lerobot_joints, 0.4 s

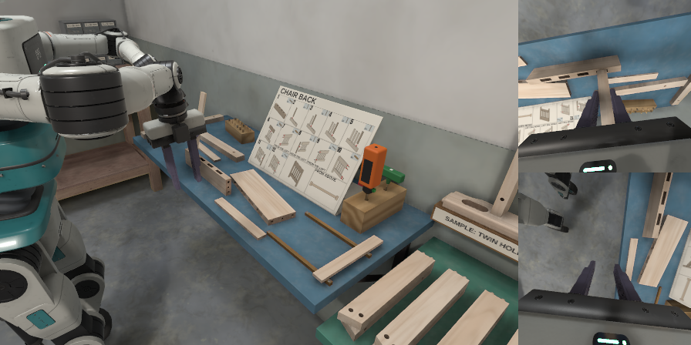R joints 97 48 -101 118 -93 80 -31, 419 -184 148, 9 1 -100, 98 18 9, 45. L joints 86 35 -96 115 -126 88 -83, 509 147 143, 48 14 -87, -26 97 1, 27. Torso joints 396. Base. Camera 316 -904 563, 33 81 -49, 93 -38 1
{"right_j1.pos": 97.3, "right_j2.pos": 48.1, "right_j3.pos": -101.3, "right_j4.pos": 117.6, "right_j5.pos": -92.8, "right_j6.pos": 80.0, "right_j7.pos": -30.9, "right_grip.pos": 35, "left_j1.pos": 86.1, "left_j2.pos": 35.0, "left_j3.pos": -95.7, "left_j4.pos": 114.8, "left_j5.pos": -126.1, "left_j6.pos": 87.9, "left_j7.pos": -82.9, "left_grip.pos": 21, "t1.pos": 395.6, "forward.pos": 0.0, "left.pos": 0.0, "turn_left.pos": 0.0}

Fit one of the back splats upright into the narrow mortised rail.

{"right_j1.pos": 97.3, "right_j2.pos": 48.1, "right_j3.pos": -101.3, "right_j4.pos": 117.6, "right_j5.pos": -92.8, "right_j6.pos": 80.0, "right_j7.pos": -30.9, "right_grip.pos": 35, "left_j1.pos": 83.7, "left_j2.pos": 32.3, "left_j3.pos": -102.7, "left_j4.pos": 124.4, "left_j5.pos": -143.6, "left_j6.pos": 95.3, "left_j7.pos": -69.6, "left_grip.pos": 0, "t1.pos": 395.6, "forward.pos": 0.0, "left.pos": 0.0, "turn_left.pos": 0.0}
